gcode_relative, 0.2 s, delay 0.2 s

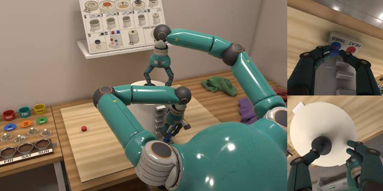R 508 14 279, 2 2 -100, -50 -86 -3, 60, tips 0 -39 146, 12 38 147, -12 37 146. L 380 13 88, 23 6 -97, -26 97 0, 18, tips 0 18 145, 12 -18 146, -12 -17 147. Base. Camera -452 499 874, 78 -34 -52, -39 -92 1

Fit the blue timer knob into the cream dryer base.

T1 G91 G1 X0.0 Y0.0 Z0.0 A0.0 B0.0 C0.0 S62.4
T2 G91 G1 X3.7 Y3.1 Z-5.9 A-0.9 B0.9 C0.0 S3.3
